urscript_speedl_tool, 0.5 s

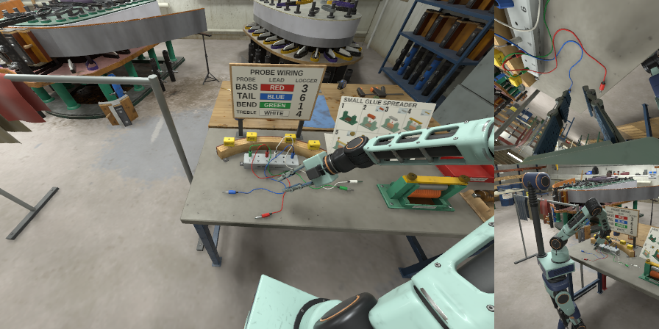R 147 571 414, -59 78 20, 43 51 -75, 32. Base. Camera 710, 0 74 67, 100 0 0

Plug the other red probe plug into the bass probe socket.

speedl(in_tool([-0.004, 0.121, 0.079, -0.40, -0.39, 0.81]), a=5)
rq_move(196)
set_base([0.000, 0.000, 0.000])
